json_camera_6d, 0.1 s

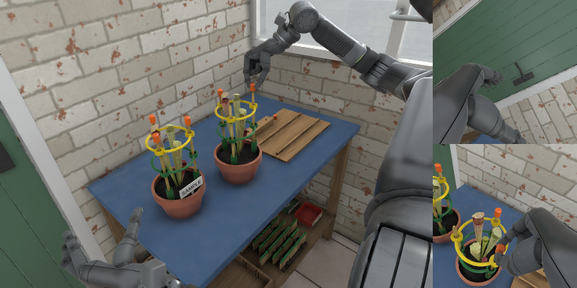R 110 -180 862, -14 95 27, -82 -27 51, 4, tips 15 32 124, 16 58 126, 7 45 63, -10 43 56, -22 41 51. L -191 140 491, -32 -58 75, 93 -33 15, 96, tips 15 12 123, 21 -106 124, 4 -106 125, -13 -107 122, -28 -104 102. Base. Camera 679, -9 -82 -56
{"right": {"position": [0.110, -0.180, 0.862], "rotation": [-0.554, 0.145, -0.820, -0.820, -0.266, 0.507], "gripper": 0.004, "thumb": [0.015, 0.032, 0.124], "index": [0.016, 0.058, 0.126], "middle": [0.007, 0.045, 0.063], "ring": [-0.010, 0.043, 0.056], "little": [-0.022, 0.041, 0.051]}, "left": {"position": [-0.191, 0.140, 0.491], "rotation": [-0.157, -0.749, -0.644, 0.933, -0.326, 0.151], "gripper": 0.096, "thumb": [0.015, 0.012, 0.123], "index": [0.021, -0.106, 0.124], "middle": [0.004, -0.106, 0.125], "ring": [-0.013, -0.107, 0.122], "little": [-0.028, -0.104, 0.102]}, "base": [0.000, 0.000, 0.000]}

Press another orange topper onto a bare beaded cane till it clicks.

{"right": {"position": [0.111, -0.171, 0.868], "rotation": [-0.553, 0.149, -0.820, -0.820, -0.273, 0.503], "gripper": 0.000, "thumb": [0.016, 0.040, 0.122], "index": [0.017, 0.050, 0.123], "middle": [0.007, 0.045, 0.063], "ring": [-0.010, 0.043, 0.056], "little": [-0.021, 0.041, 0.052]}, "left": {"position": [-0.191, 0.140, 0.491], "rotation": [-0.157, -0.749, -0.644, 0.933, -0.326, 0.151], "gripper": 0.096, "thumb": [0.015, 0.012, 0.123], "index": [0.021, -0.106, 0.124], "middle": [0.004, -0.106, 0.125], "ring": [-0.013, -0.107, 0.122], "little": [-0.028, -0.104, 0.102]}, "base": [0.000, 0.000, 0.000]}
